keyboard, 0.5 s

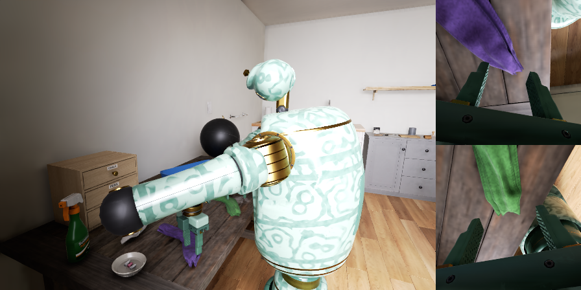R 86 450 1050, 2 100 0, 99 -2 16, 70. L -81 475 703, 0 100 1, 69 1 -72, 50. Base. Camera 539, 0 19 98, 100 0 0

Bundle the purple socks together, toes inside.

L> r2 e19 x8
